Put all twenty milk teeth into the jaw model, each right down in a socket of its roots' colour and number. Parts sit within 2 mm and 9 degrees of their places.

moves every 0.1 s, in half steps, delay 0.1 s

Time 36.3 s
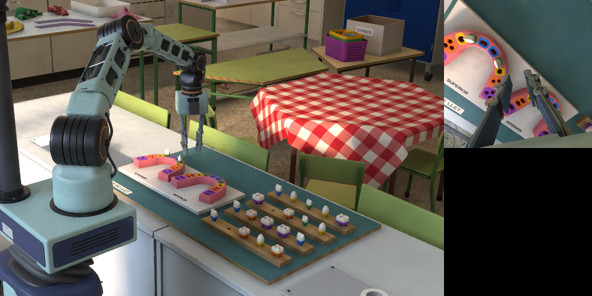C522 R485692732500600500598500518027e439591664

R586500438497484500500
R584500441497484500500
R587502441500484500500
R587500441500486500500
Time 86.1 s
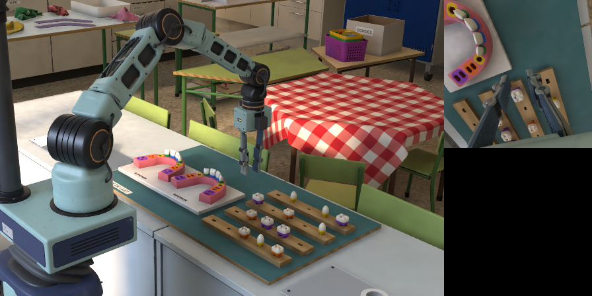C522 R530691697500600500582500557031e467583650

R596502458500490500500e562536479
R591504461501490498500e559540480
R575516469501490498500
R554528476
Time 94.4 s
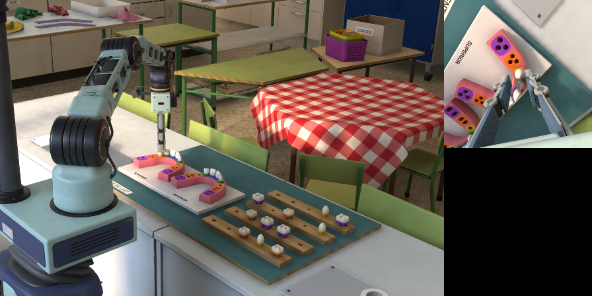C522 R458694751500600500490500600031e438601669

R550488412498518499500
R554498405497520500500
R552498406499520502500
R552500406500520500500
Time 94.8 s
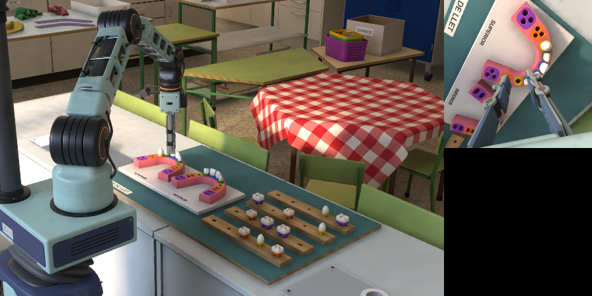C522 R468690734500600500502500600031e440582660

R551500405498520499500e509452462
R549500407497520500500e508460463
R552500406497520500500e515464464
R554500408497520500500e518466463
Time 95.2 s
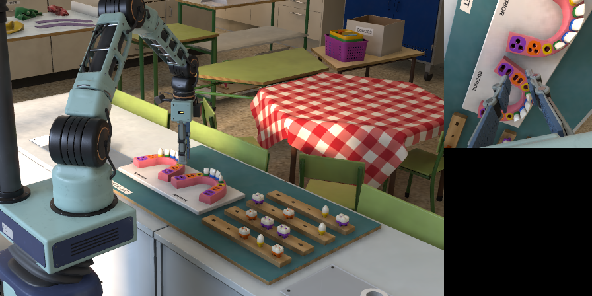C522 R478690716500600501515499599031e443571650

R552498406498520499500e518470463
R552500406498520499500e518472463
R552500406497520500500e520476465
R551498408499520502500e521478466
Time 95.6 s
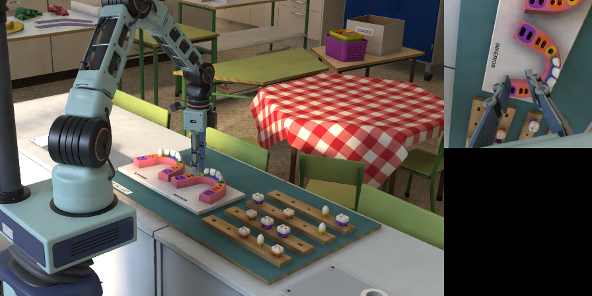C522 R490690693500600500532500595031e447564642

R551500408500520500500
R551500408498520499500
R551500408497520500500
R551500408497520500500
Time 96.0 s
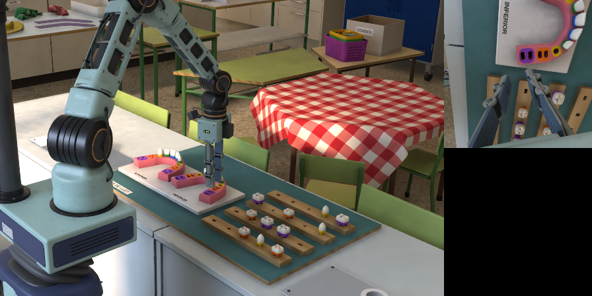C522 R500690675500600501544499590031e452559634

R552498406500520500500
R551500408500520500500e522494472
R552500406498520499500e524496476
R551500408498520499500e527498475
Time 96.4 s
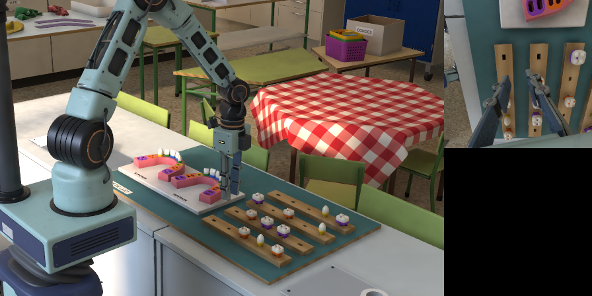C522 R511690655500600501557500582031e458557626

R551500408498520499500
R551502408498520499500
R549506414500518500500
R540518429500514500500
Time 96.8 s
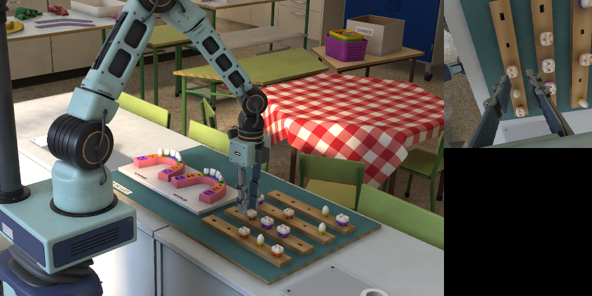C522 R524690632500600500570500571031e465557620

R528530451497508500500
R514530473
R506524489
hold
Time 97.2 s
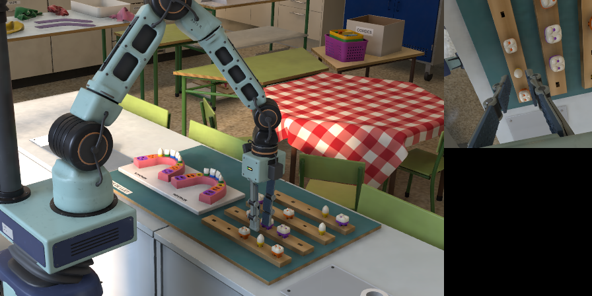C522 R530695621499600500575501566031e473560618

R500504500
hold
hold
R500516500500502500500
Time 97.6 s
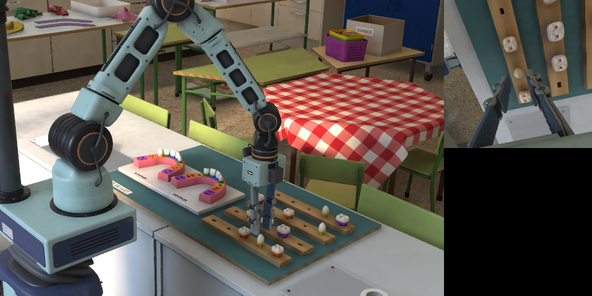C522 R530697620500600499575501566031e474561618

R500532500e517518511
R500534500e519518512
R502526501e515514507
R500516500e509508502
